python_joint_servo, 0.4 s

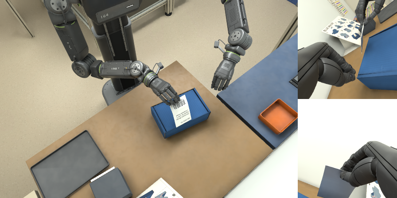R joints 14 7 -42 104 -52 -34 73, 558 42 175, 77 34 -53, 58 -3 82, 0, tips 12 35 103, 17 43 105, 4 46 104, -10 48 101, -23 45 91. L joints 56 59 -65 90 117 -38 -53, 568 212 155, 20 -32 -93, -50 78 -37, 0, tips 12 -34 105, 18 -41 105, 3 -41 105, -11 -42 102, -23 -44 92. Torso joints 801. Base. Camera 891 -197 938, -45 17 -88, 45 89 -6
right.servo_j([0.241, 0.118, -0.740, 1.821, -0.905, -0.597, 1.275])
right.gripper.move(0.000)
right.move_thumb(0.012, 0.035, 0.103)
right.move_index(0.017, 0.043, 0.105)
right.move_middle(0.004, 0.046, 0.104)
right.move_ring(-0.010, 0.048, 0.101)
right.move_little(-0.023, 0.045, 0.091)
left.servo_j([0.973, 1.035, -1.143, 1.578, 2.034, -0.655, -0.926])
left.gripper.move(0.000)
left.move_thumb(0.012, -0.034, 0.105)
left.move_index(0.018, -0.041, 0.105)
left.move_middle(0.003, -0.041, 0.105)
left.move_ring(-0.011, -0.042, 0.102)
left.move_little(-0.023, -0.044, 0.092)
torso.move(0.801)
base.move(0.000, 0.000, 0.000)

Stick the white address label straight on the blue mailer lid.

right.servo_j([0.241, 0.123, -0.738, 1.823, -0.900, -0.595, 1.275])
right.move_thumb(0.014, 0.044, 0.100)
right.move_index(0.017, 0.034, 0.101)
right.move_middle(0.003, 0.044, 0.103)
left.move_thumb(0.012, -0.038, 0.103)
left.move_middle(0.003, -0.040, 0.105)
